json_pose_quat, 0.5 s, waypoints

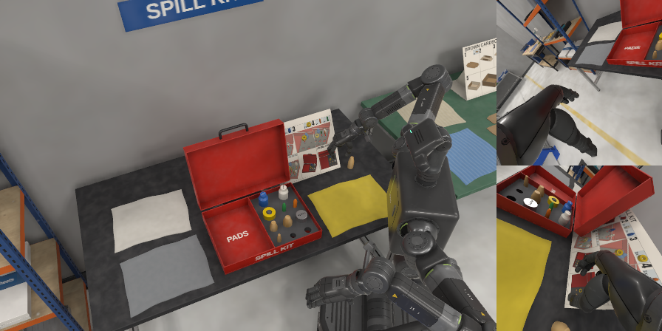R 249 -422 146, 0 0 -100, 97 24 0, 44, tips 15 18 124, 23 77 125, 7 77 125, -10 40 66, -22 39 60. L 268 396 338, 0 0 -100, -100 0 0, 96, tips 15 12 123, 21 -106 124, 4 -106 125, -13 -107 122, -28 -104 102. Base. Camera 341 983 1484, 17 -68 -71, -98 -19 -5
{"right": {"position": [0.249, -0.422, 0.146], "rotation": [0.002, -0.617, -0.787, 0.001], "gripper": 0.044, "thumb": [0.015, 0.018, 0.124], "index": [0.023, 0.077, 0.125], "middle": [0.007, 0.077, 0.125], "ring": [-0.010, 0.040, 0.066], "little": [-0.022, 0.039, 0.060]}, "left": {"position": [0.268, 0.396, 0.338], "rotation": [0.000, 0.707, -0.707, 0.001], "gripper": 0.096, "thumb": [0.015, 0.012, 0.123], "index": [0.021, -0.106, 0.124], "middle": [0.004, -0.106, 0.125], "ring": [-0.013, -0.107, 0.122], "little": [-0.028, -0.104, 0.102]}, "base": [0.000, 0.000, 0.000]}

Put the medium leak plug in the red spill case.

{"right": {"position": [0.194, -0.487, 0.121], "rotation": [-0.001, -0.583, -0.812, 0.000], "thumb": [0.015, 0.017, 0.124], "little": [-0.021, 0.039, 0.060]}, "left": {"position": [0.267, 0.395, 0.337]}}
